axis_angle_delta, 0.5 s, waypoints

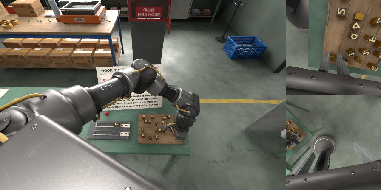R 441 -318 395, 0 0 -100, 0 -100 0, 110. L 462 6 36, 0 0 -100, 91 41 0, 19. Base. Head 28 50. Camera 119 36 743, 57 30 -77, 47 -88 0

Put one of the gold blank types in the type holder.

right position: 0.0 0.0 0.0
left position: -1.3 4.5 2.9; rotation: 0.14 0.17 0.98 0.2; gripper: 1.0
base: 0.0 0.0 0.0
head: -0.1 0.0
